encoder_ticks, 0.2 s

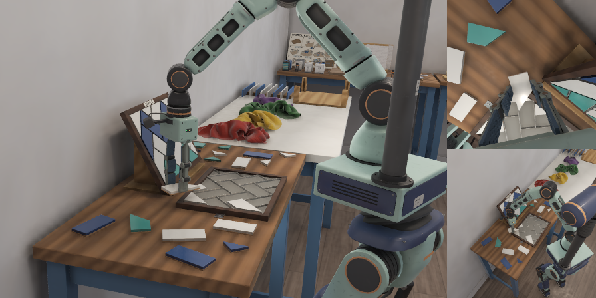R joints -22 39 18 100 -16 43 -34, 445 297 69, 0 1 -100, 99 -13 0, 47. Torso joints 399. Base. Camera -536 1175 554, 65 -70 -29, -72 -69 4
1801,2497,2255,3185,1862,2534,1656,47,399,0,0,2048

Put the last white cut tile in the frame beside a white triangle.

1878,2476,2309,3241,1815,2520,1457,42,399,0,0,2048
